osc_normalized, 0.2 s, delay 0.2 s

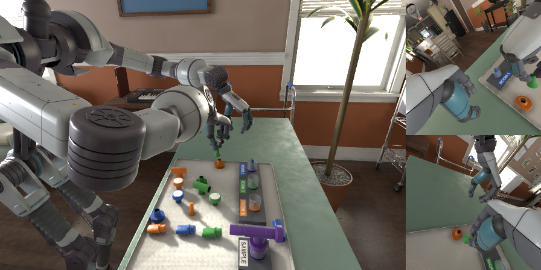R 632 150 136, 0 0 -100, 65 76 0, 0, tips 21 43 153, 25 70 155, 9 55 80. L 706 300 149, 0 1 -100, -94 35 0, 35, tips 22 -30 153, 30 -86 154, 6 -86 154. Base. Camera 702 -713 592, -14 89 -43, 99 14 -3

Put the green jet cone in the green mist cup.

[0.198, -0.168, 0.054, 0.000, 0.000, 0.000, 1.00, 0.000, 0.000, 0.000, 0.000, 0.000, 0.000, 0.000, 0.006, -0.005, 0.000, 0.000, 0.000, 0.000, 0.000, 0.000, 0.41, 0.000, 0.000, 0.000, 0.000, 0.000, 0.000, 0.000, 0.000, 0.000, 0.000, 0.000, 0.000]
